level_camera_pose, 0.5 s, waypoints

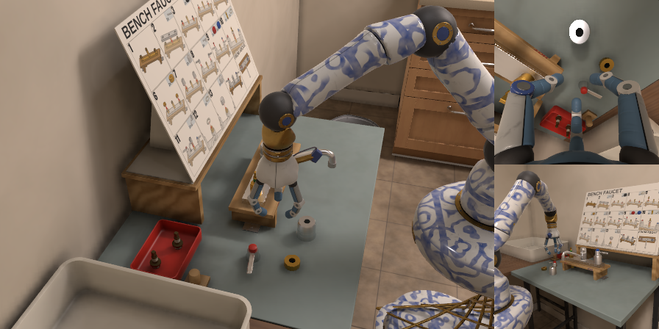R 50 753 820, 1 100 4, -14 4 -99, 47, tips 0 -31 147, 27 16 146, -27 16 146. Base. Camera 871, -1 61 79, 100 2 0
R512688455501600504486504401047t500500500i500500500m500500500 B500500500

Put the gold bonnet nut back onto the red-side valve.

R520706439501600499538499407046
